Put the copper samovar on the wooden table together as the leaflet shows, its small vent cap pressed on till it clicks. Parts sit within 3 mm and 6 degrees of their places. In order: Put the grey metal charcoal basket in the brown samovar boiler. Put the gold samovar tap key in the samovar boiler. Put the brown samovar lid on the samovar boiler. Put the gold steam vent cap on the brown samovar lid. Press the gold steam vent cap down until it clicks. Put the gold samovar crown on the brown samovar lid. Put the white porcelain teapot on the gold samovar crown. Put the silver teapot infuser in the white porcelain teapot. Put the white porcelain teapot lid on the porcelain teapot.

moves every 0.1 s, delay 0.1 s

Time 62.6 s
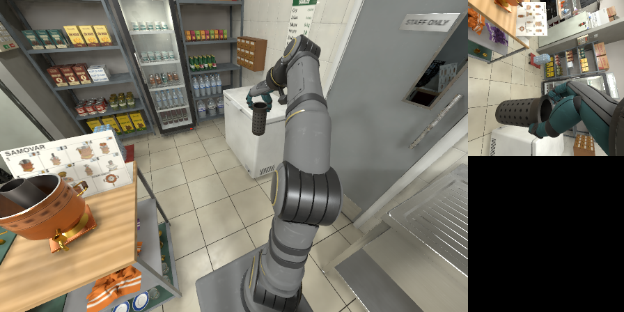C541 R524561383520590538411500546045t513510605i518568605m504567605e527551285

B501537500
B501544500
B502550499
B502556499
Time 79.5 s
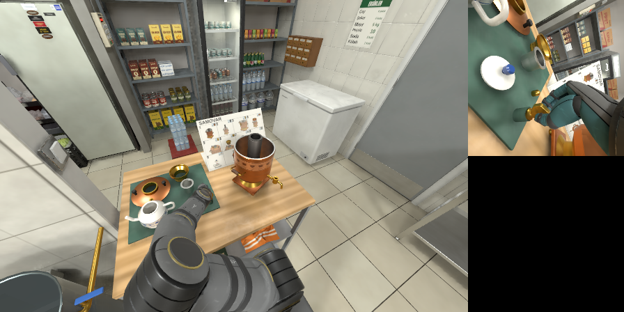C541 R472658359529592527458487590006t513529605i517548605m504547606e480569262

hold
Rt500505498i500498499m500498499
Rt501510497i500496498m501496498
R501499501t501513496i500495497m501495498
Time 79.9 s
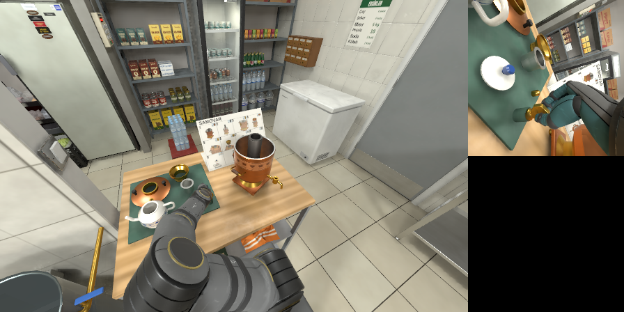C541 R472658359529592527458487590005t513529604i518547605m503547605e480569262

R500494501
R500487501t501511497i499494498
R500480500
R501474500
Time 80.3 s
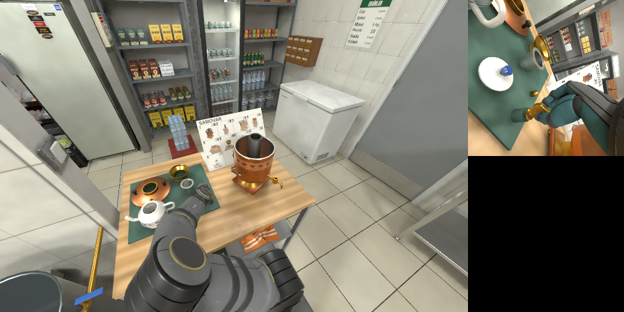C541 R472656359529592527458487590003t513531604i518547605m504547605e480568262

R501467500500499500500
R501459501500498500500
R500448501500496500500
R501438501500494500500
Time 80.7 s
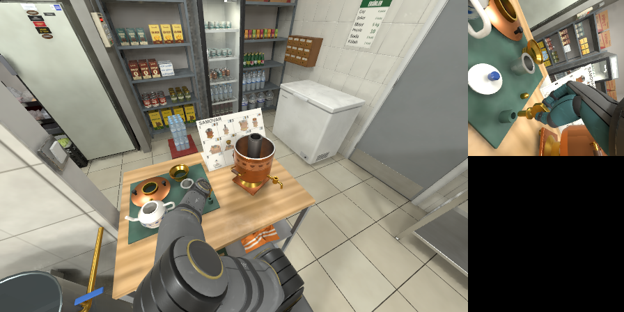C541 R471644359528592528457486589003t513531605i517547605m504547605e489562259

R505431500500493500500
R512429500500493500500
R524433499500493500500
R537440497499493500500
